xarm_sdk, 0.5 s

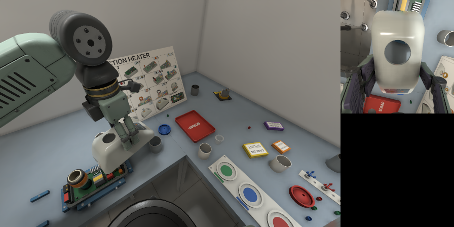R 496 30 169, 1 0 -100, 87 50 1, 71. Base. Camera 234 -27 466, 69 -24 -68, -32 -95 0
arm.set_servo_cartesian([495.6, 29.7, 168.9, 179.7, 0.4, 119.8])
arm.set_gripper_position(502)
base.move(0.0, 0.0, 0.0)

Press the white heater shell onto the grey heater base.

arm.set_servo_cartesian([466.8, 141.9, 145.2, 179.8, -0.1, 105.5])
arm.set_gripper_position(444)
